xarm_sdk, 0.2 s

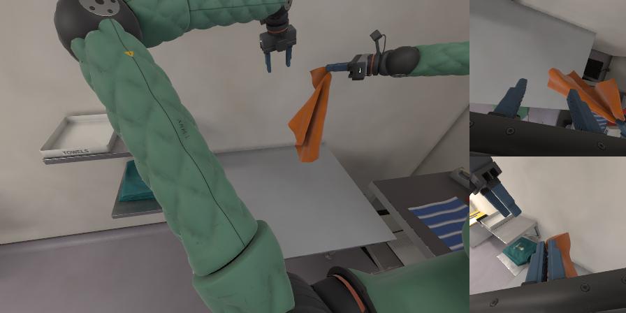R 783 -94 683, 61 74 -29, 77 -64 0, 4. L 816 87 684, 19 -22 -96, 8 -97 24, 61. Base. Camera 31 334 966, 73 -9 -67, -10 -99 2
right.set_servo_cartesian([783.3, -94.3, 683.3, -179.3, -73.2, 49.4])
right.set_gripper_position(31)
left.set_servo_cartesian([815.8, 86.7, 683.9, 165.8, -9.8, 6.9])
left.set_gripper_position(471)
base.move(0.0, 0.0, 0.0)

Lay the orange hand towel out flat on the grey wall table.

right.set_servo_cartesian([778.4, -96.6, 675.2, -178.9, -73.3, 51.6])
right.set_gripper_position(0)
left.set_servo_cartesian([825.3, 68.8, 682.7, 166.7, -2.8, 10.3])
base.move(0.0, -0.1, 0.0)
